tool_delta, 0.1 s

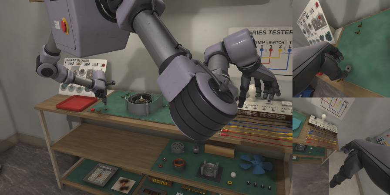R 323 333 722, 0 100 0, 82 0 57, 96, tips 15 -12 123, 26 105 124, 5 106 125, -16 106 122, -40 102 103. L -315 596 1416, 0 100 0, 25 0 -97, 38, tips 15 -21 125, 23 -74 125, 5 -73 125, -11 -40 66, -27 -38 59. Base. Camera 667, -3 38 92, 100 8 0

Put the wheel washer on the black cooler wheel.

R500500500t500500500i500500500m500500500r500500500l500500500 L500500510500500500499t500500500i500500500m500500500r500499500l500500500 B500500500
